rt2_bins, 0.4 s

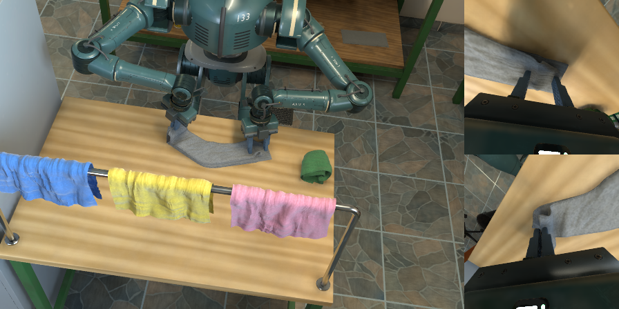R 338 -114 856, -11 -16 -98, 53 82 -19, 4. L 355 164 817, 16 6 -99, -37 93 -1, 44. Base. Camera 1476 117 2210, -61 -2 -79, -12 99 7

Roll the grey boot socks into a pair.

0 137 141 128 107 142 127 255 128 128 128 128 128 128 154 128 128 128
